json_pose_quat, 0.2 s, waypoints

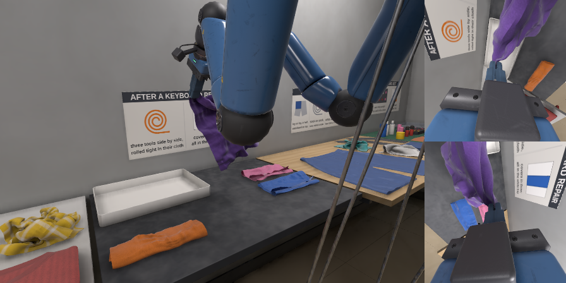R 541 -107 401, 59 0 -81, 81 0 59, 3. L 541 100 400, 59 0 -81, -81 0 -59, 3. Base. Camera -113 430 388, 84 -50 -20, -52 -86 -4
{"right": {"position": [0.541, -0.107, 0.401], "rotation": [0.219, 0.674, 0.671, 0.218], "gripper": 0.003}, "left": {"position": [0.541, 0.100, 0.400], "rotation": [0.218, -0.673, 0.672, -0.221], "gripper": 0.003}, "base": [0.000, 0.000, 0.000]}

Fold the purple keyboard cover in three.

{"right": {"position": [0.544, -0.109, 0.400], "rotation": [0.217, 0.674, 0.671, 0.218], "gripper": 0.004}, "left": {"position": [0.544, 0.098, 0.399], "rotation": [0.218, -0.673, 0.672, -0.219]}, "base": [-0.009, 0.007, -0.001]}
